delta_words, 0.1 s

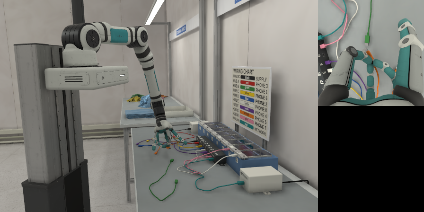R 34 459 1424, 19 89 -42, -38 46 80, 6, tips 0 -9 130, 93 -31 143, 9 9 133, -9 8 133, -98 -32 141. Base. Camera 1366, 0 16 99, 100 3 0

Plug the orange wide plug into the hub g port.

R right 13 up 2 near 11 tipnear 1 ccw 11 tipright 1 close 6t500500500i500500500m496498498r504498498l496499497 B500500500
